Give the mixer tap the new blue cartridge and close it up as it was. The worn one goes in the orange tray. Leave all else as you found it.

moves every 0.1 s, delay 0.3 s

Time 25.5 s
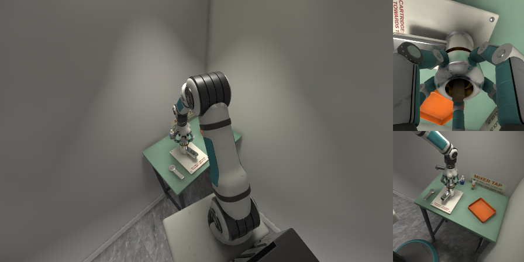C548 R478682398500600500492500600059t500464646i536488646m522532646r478530646l465489646e508551328 E474547

R516470501500504500500
R530482502500508500500
R544492502500516500500
R553497502500522500500i457515472m475462473l542514472
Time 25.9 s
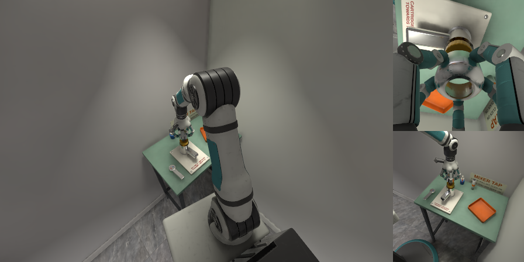C548 R480665398500600500493500600059t500464646i536488646m522532646r478530646l465489646e512544319 E474547

R557498503500525500500
R557500502500526500500
R554503502500525499500
R550509502500524499500
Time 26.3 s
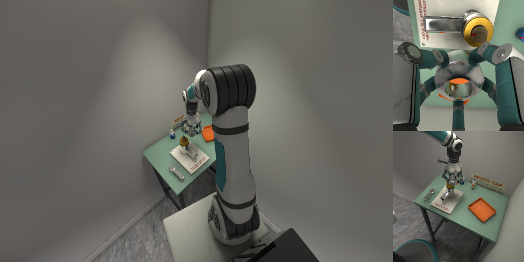C548 R498662399500600500519500598059t500464645i536488646m522532646r478530646l465489646e520542317 E474547

R542520502500524500500
R532532501500523500500
R521543500500523499500
R512550499500525499500
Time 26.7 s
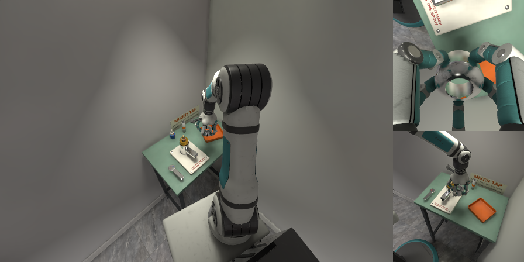C548 R518664401500600500550500587059t500464645i536488646m522531646r478531646l465489646e525542318 E474547

R505554498500526500500
R501554498501525500500
R500554499501522499500
R500552499500517500500
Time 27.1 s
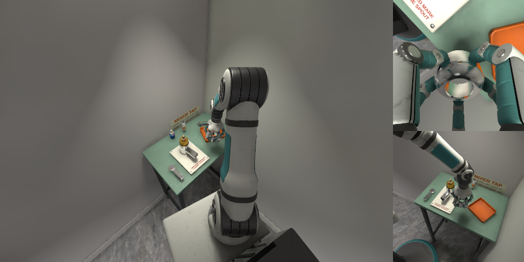C548 R528684401500600499580501559059t500464645i536488646m522531646r478531646l465489646e529551332 E474547

R500545499500509500500
R501534499501503500500
R500521498
R500511498
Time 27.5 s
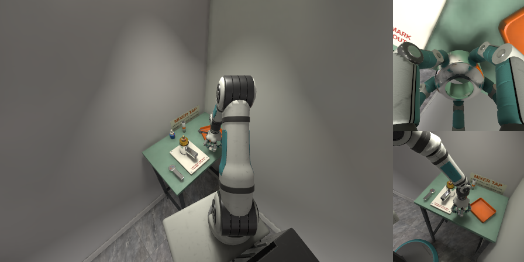C548 R528705401500600499594500535059t500464645i536488646m522531646r478531646l465489646e529560342 E474547

R500504499
hold
Rt500532483i457516471m475462472l542513472
hold
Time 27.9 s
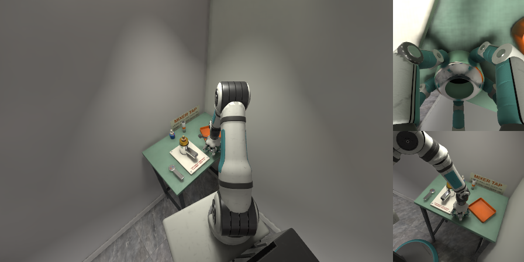C548 R528716401500600500595500532059t500464645i536488646m522531646r478531646l465489646e529567347 E474547

hold
hold
R500499498
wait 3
R500499499t500517493i476509489m486478489r515479489l524508489
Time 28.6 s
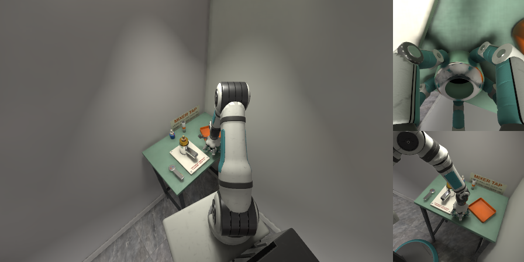C548 R528717401500600500595500533059t500464646i536489646m522532646r478531646l465489646e529567347 E474547

Rt500499500i499500500m500499500r500499500l501500500
Ri500500501m500500501r500500501l500500501
Ri501500500m500501500r500501500l499500500
Rt500500499
Ri500500499m500500499r500500499l500500499
Rt500496500i504499500m502503500r498503500l496499500
Rt500494501i505498500m504504500r497504500l493498500
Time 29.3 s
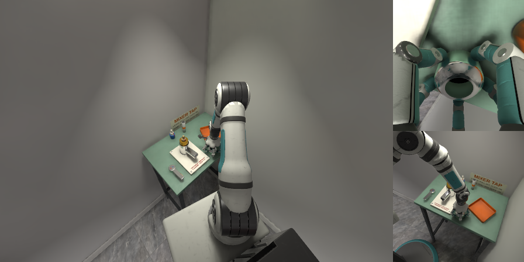C548 R528716401500600500595500533064t500461646i538488647m524533646r476532647l463488647e529567347 E474547

R500494499t500494501r497504500l494498500
R500488499m502501500
R500476499i501500500l499499500
R501465499500502500500
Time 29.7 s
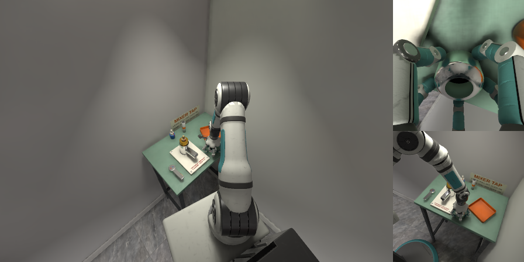C548 R528716401500600500595500533071t500457646i542486646m526536646r475535646l459487646e529566347 E474547

R501454499500510500500
R501448498500517500500
R500446499500521500500
R499446499499524500500
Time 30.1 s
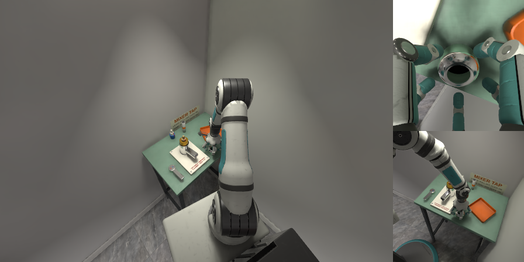C548 R528707401500600500595500532075t500454646i543486646m527537646r473537646l456486646e529561342 E474547

R496447500499525500500
R491449499500524500500
R482456498500522500500
R473465497500521500500
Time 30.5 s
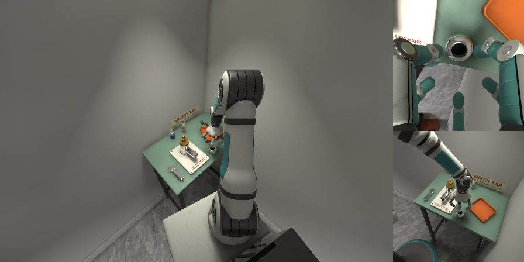C548 R528682401500600500600500497075t500454646i543486646m527537646r473537646l456486646e528547326 E474547

R462478497499522500500
R454488497499523500500
R449495497500523500500
R448498497500524500500
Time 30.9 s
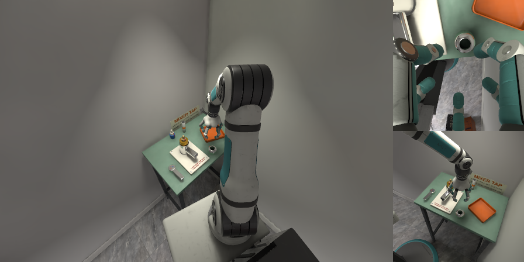C548 R518664400500600500594500465075t500454646i543486646m527537646r473537646l457486646e525542318 E474547

R448500496500524501500
R450501496500524501500
R456504496500519501500
R466510497500514501500
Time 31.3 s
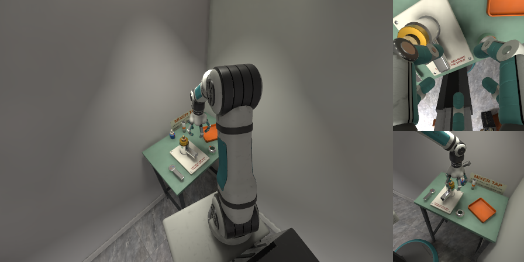C548 R499663399501600500578499438075t500454646i543486646m527537646r473537646l457486646e519542318 E474547

R481522498501508501500
R493532499501503500500
R500538499500501500500
R502539499
